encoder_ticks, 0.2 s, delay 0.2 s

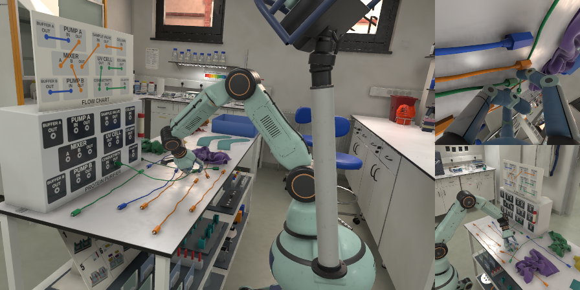R joints 4 23 102 -49 62 129, 435 -198 8, -14 -67 -73, -14 -72 68, 38, tips 0 28 102, 23 13 147, -23 13 146. Torso joints 145. Base. Camera 10 928 455, 27 -93 -25, -95 -29 8
2089,2311,3211,1491,2753,3516,38,0,28,102,23,13,147,-23,13,146,145,0,0,2048

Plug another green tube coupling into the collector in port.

2089,2312,3213,1489,2749,3518,30,0,28,102,15,9,147,-14,8,147,145,0,0,2048
